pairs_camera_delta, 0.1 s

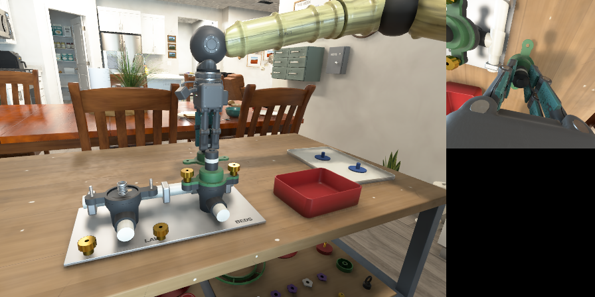R -42 -20 652, -4 95 31, -37 -30 88, 25. Camera 1105, 4 -95 -31

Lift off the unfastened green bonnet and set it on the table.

position x=+24 y=+10 z=+39 rotation rx=+0.1 ry=+0.0 rz=-0.1 grip=-5
